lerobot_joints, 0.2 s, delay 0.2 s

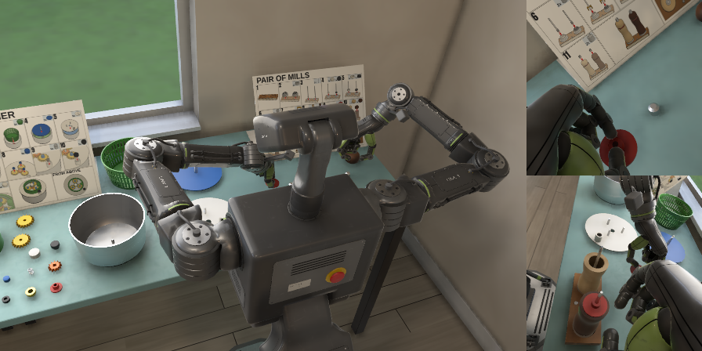R joints 86 88 -71 113 132 -86 -35, 305 -314 218, -28 10 -95, 35 94 -1, 13, tips 17 27 106, 17 67 108, 6 44 74, -10 40 66, -21 40 59. L joints 91 13 -103 106 50 -55 92, 431 -118 75, -11 -26 -96, -92 38 0, 4, tips 18 -33 106, 19 -59 108, 7 -44 66, -10 -41 59, -21 -40 54. Torso joints 368. Base. Camera -544 342 1079, 68 -30 -67, -35 -94 6
{"right_j1.pos": 86.0, "right_j2.pos": 88.3, "right_j3.pos": -71.0, "right_j4.pos": 112.6, "right_j5.pos": 131.7, "right_j6.pos": -86.0, "right_j7.pos": -35.3, "right_grip.pos": 13, "right_thumb_x.pos": 17.0, "right_thumb_y.pos": 27.4, "right_thumb_z.pos": 106.3, "right_index_x.pos": 17.3, "right_index_y.pos": 66.8, "right_index_z.pos": 108.0, "right_middle_x.pos": 6.4, "right_middle_y.pos": 43.7, "right_middle_z.pos": 73.9, "right_ring_x.pos": -9.7, "right_ring_y.pos": 40.2, "right_ring_z.pos": 65.9, "right_little_x.pos": -21.0, "right_little_y.pos": 39.5, "right_little_z.pos": 59.3, "left_j1.pos": 90.6, "left_j2.pos": 13.5, "left_j3.pos": -103.2, "left_j4.pos": 106.0, "left_j5.pos": 49.9, "left_j6.pos": -55.0, "left_j7.pos": 91.5, "left_grip.pos": 4, "left_thumb_x.pos": 17.8, "left_thumb_y.pos": -33.0, "left_thumb_z.pos": 105.9, "left_index_x.pos": 18.9, "left_index_y.pos": -58.7, "left_index_z.pos": 107.8, "left_middle_x.pos": 6.8, "left_middle_y.pos": -44.3, "left_middle_z.pos": 66.1, "left_ring_x.pos": -9.5, "left_ring_y.pos": -40.8, "left_ring_z.pos": 59.2, "left_little_x.pos": -21.0, "left_little_y.pos": -40.0, "left_little_z.pos": 53.7, "t1.pos": 367.8, "forward.pos": 0.0, "left.pos": 0.0, "turn_left.pos": 0.0}

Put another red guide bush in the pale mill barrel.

{"right_j1.pos": 86.0, "right_j2.pos": 88.2, "right_j3.pos": -70.9, "right_j4.pos": 112.5, "right_j5.pos": 131.7, "right_j6.pos": -86.0, "right_j7.pos": -35.3, "right_grip.pos": 13, "right_thumb_x.pos": 17.0, "right_thumb_y.pos": 27.3, "right_thumb_z.pos": 106.3, "right_index_x.pos": 17.3, "right_index_y.pos": 66.3, "right_index_z.pos": 107.9, "right_middle_x.pos": 6.4, "right_middle_y.pos": 43.7, "right_middle_z.pos": 73.4, "right_ring_x.pos": -9.7, "right_ring_y.pos": 40.2, "right_ring_z.pos": 65.8, "right_little_x.pos": -21.6, "right_little_y.pos": 39.5, "right_little_z.pos": 58.8, "left_j1.pos": 101.2, "left_j2.pos": 13.5, "left_j3.pos": -96.2, "left_j4.pos": 119.4, "left_j5.pos": 60.8, "left_j6.pos": -62.6, "left_j7.pos": 94.6, "left_grip.pos": 0, "left_thumb_x.pos": 17.9, "left_thumb_y.pos": -36.9, "left_thumb_z.pos": 104.3, "left_index_x.pos": 19.3, "left_index_y.pos": -52.5, "left_index_z.pos": 105.8, "left_middle_x.pos": 6.8, "left_middle_y.pos": -44.3, "left_middle_z.pos": 64.1, "left_ring_x.pos": -10.1, "left_ring_y.pos": -42.3, "left_ring_z.pos": 57.1, "left_little_x.pos": -21.4, "left_little_y.pos": -41.8, "left_little_z.pos": 51.5, "t1.pos": 367.5, "forward.pos": 0.0, "left.pos": 0.0, "turn_left.pos": 0.0}
